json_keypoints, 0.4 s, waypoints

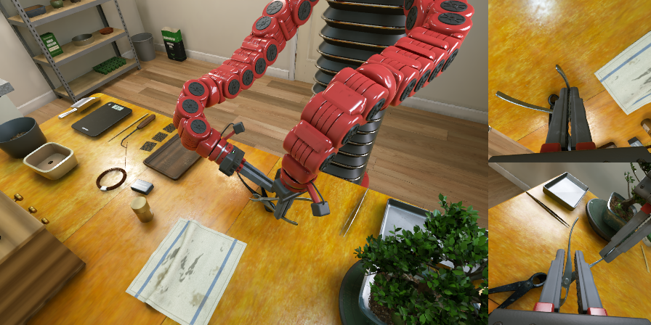R 638 -22 136, -12 85 -52, 87 35 36, 14. L 700 40 133, 2 -20 -98, 88 -46 12, 3. Camera 1035 184 679, -57 -41 -71, -52 85 -7
{"right": {"points": [653.0, -123.7, 198.5, 623.2, -28.2, 130.0, 653.0, -16.3, 142.3]}, "left": {"points": [697.5, 63.7, 250.2, 710.4, 34.7, 133.9, 690.5, 45.1, 131.3]}}

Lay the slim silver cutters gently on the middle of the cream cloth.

{"right": {"points": [646.7, -76.5, 167.5, 615.3, 19.9, 101.0, 645.2, 31.8, 113.1]}, "left": {"points": [697.5, 63.7, 250.4, 709.2, 35.1, 134.0, 691.6, 44.3, 131.7]}}
